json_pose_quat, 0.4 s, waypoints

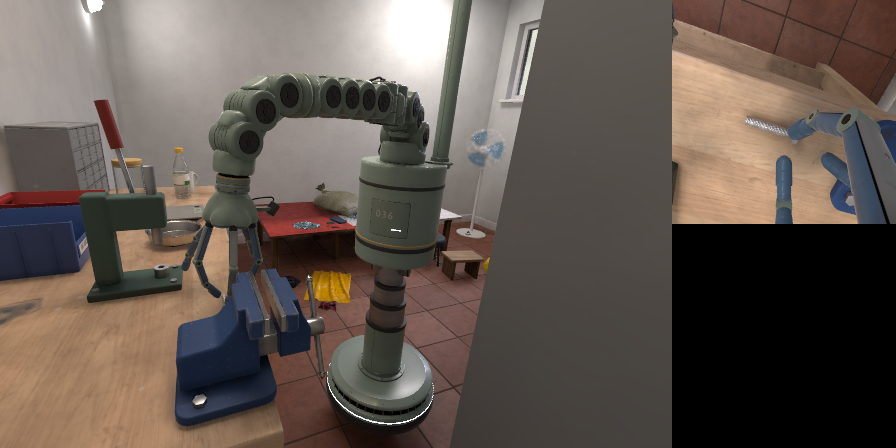R 685 -190 922, 11 -5 -99, 98 18 10, 115, tips 0 -134 175, 15 -5 192, 24 34 191, -9 13 192, -117 -38 181. Camera 1134 210 1255, -88 -35 -31, -38 92 5
{"arm": {"position": [0.685, -0.190, 0.922], "rotation": [0.059, 0.640, 0.766, 0.014], "gripper": 0.115, "thumb": [0.000, -0.134, 0.175], "index": [0.015, -0.005, 0.192], "middle": [0.024, 0.034, 0.191], "ring": [-0.009, 0.013, 0.192], "little": [-0.117, -0.038, 0.181]}}

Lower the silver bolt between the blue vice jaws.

{"arm": {"position": [0.686, -0.192, 0.895], "rotation": [0.064, 0.641, 0.765, 0.017], "thumb": [0.000, -0.133, 0.175], "ring": [-0.009, 0.012, 0.192], "little": [-0.117, -0.038, 0.180]}}
